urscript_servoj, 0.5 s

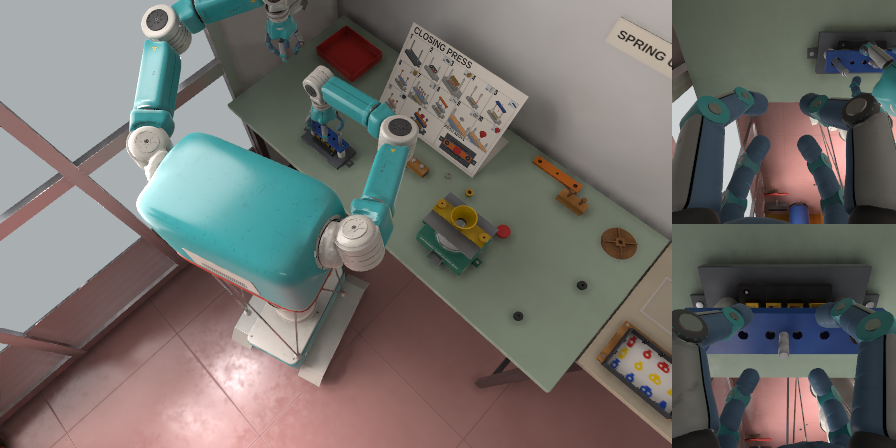R joints 83 13 -73 74 80 -87 -129, 452 37 104, 1 0 -100, -90 -44 -1, 63, tips 0 -38 123, 38 0 123, 0 38 123, -38 0 123. L joints 97 48 -70 80 -79 99 -11, 522 187 304, 0 0 -100, 43 -90 0, 36, tips 0 25 123, 25 0 123, 0 -25 123, -24 0 123. Torso joints 416. Base. Camera -244 -427 1258, 33 23 -92, 45 -89 -6
servoj([1.4506, 0.2205, -1.2791, 1.2927, 1.3902, -1.5215, -2.2588]) # right
rq_move(128) # right
set_thumb([0.000, -0.038, 0.123]) # right
set_index([0.038, 0.000, 0.123]) # right
set_middle([0.000, 0.038, 0.123]) # right
set_ring([-0.038, 0.000, 0.123]) # right
servoj([1.6897, 0.8434, -1.2280, 1.3903, -1.3709, 1.7342, -0.1991]) # left
rq_move(182) # left
set_thumb([0.000, 0.025, 0.123]) # left
set_index([0.025, 0.000, 0.123]) # left
set_middle([0.000, -0.025, 0.123]) # left
set_ring([-0.024, 0.000, 0.123]) # left
set_torso([0.416])
set_base([0.000, 0.000, 0.0000])

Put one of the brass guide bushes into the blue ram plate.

servoj([1.4995, 0.2435, -1.2341, 1.3241, 1.4324, -1.5804, -2.2442]) # right
rq_move(130) # right
set_thumb([0.000, -0.036, 0.123]) # right
set_index([0.037, 0.000, 0.123]) # right
set_middle([0.000, 0.036, 0.123]) # right
set_ring([-0.036, 0.000, 0.123]) # right
servoj([1.6897, 0.8444, -1.2277, 1.3923, -1.3707, 1.7341, -0.1980]) # left
set_index([0.025, 0.000, 0.124]) # left
set_middle([0.000, -0.025, 0.124]) # left
set_ring([-0.025, 0.000, 0.124]) # left
set_base([0.000, 0.000, -0.0006])
